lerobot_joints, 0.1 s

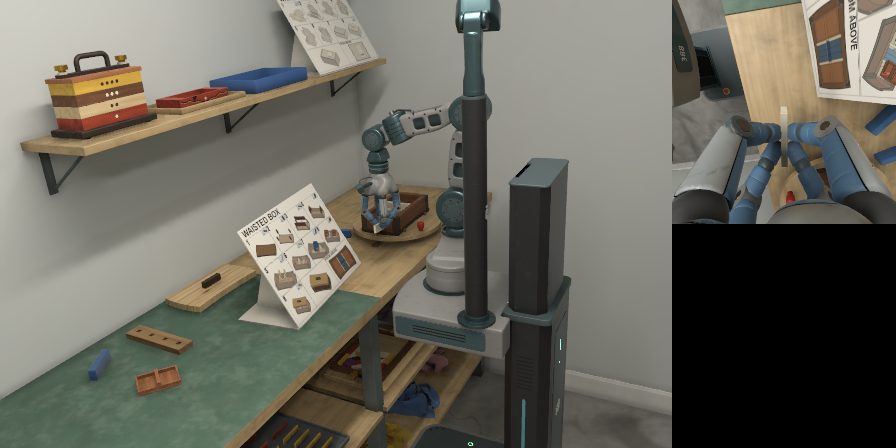R joints 78 -80 -15 128 -1 67 57, 340 -150 152, 1 1 -100, 59 -81 0, 12, tips 0 -15 156, 16 0 157, 0 16 157, -15 0 157. Torso joints 577. Base. Camera -485 1410 817, 50 -79 -35, -86 -51 -9
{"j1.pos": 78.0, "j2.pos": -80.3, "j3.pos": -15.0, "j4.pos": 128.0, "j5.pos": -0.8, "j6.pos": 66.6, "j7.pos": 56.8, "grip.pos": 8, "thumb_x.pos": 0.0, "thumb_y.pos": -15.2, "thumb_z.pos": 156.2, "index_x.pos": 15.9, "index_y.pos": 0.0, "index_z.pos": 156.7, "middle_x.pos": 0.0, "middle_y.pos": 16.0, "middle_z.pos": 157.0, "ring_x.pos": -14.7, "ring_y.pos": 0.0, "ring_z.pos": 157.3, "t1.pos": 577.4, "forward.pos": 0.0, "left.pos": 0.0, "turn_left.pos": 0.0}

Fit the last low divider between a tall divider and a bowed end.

{"j1.pos": 85.5, "j2.pos": -76.5, "j3.pos": -5.5, "j4.pos": 118.7, "j5.pos": 0.3, "j6.pos": 66.7, "j7.pos": 43.3, "grip.pos": 0, "thumb_x.pos": 0.0, "thumb_y.pos": -7.4, "thumb_z.pos": 152.5, "index_x.pos": 2.4, "index_y.pos": 0.0, "index_z.pos": 149.6, "middle_x.pos": 0.0, "middle_y.pos": 1.1, "middle_z.pos": 149.0, "ring_x.pos": 0.2, "ring_y.pos": 0.0, "ring_z.pos": 149.3, "t1.pos": 578.2, "forward.pos": 0.0, "left.pos": 0.0, "turn_left.pos": 0.0}
